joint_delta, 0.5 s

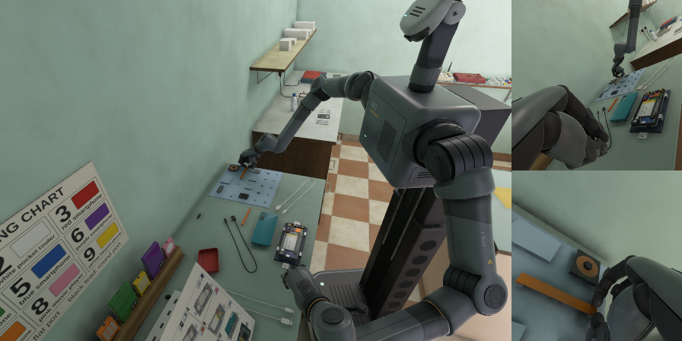R joints 27 73 -78 83 5 -33 116, 532 -488 833, 6 -3 -100, 84 -54 7, 0, tips 17 34 108, 25 56 109, 6 43 70, -13 40 62. L joints -12 35 12 90 -81 84 93, 408 284 981, 7 -43 -90, -34 84 -43, 0, tips 16 -41 123, 24 -52 125, 6 -51 124, -13 -52 121. Torso joints 796. Base. Camera 530 687 1687, -3 -80 -60, -100 6 -3

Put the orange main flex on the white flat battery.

R498535498646491389519501t501503499i500497499m500500500r500500500 L501500500499500500500501t500498499i500502499m500501500r500500500 B500500500
